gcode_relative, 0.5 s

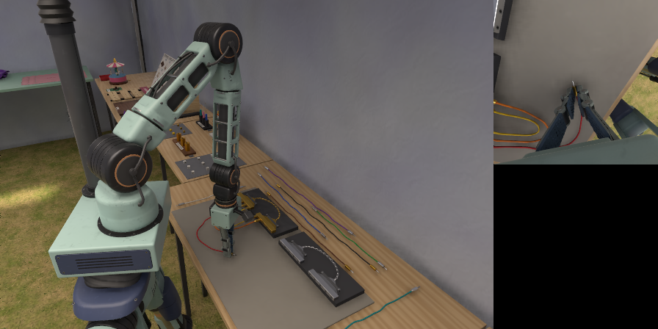R 257 168 25, 0 0 -100, -45 -90 0, 8. Base. Camera 254 -689 791, 7 88 -47, 100 -8 -1

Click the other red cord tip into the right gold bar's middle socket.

G91 G1 X3.0 Y4.1 Z14.9 A0.0 B0.3 C1.9 S4.1
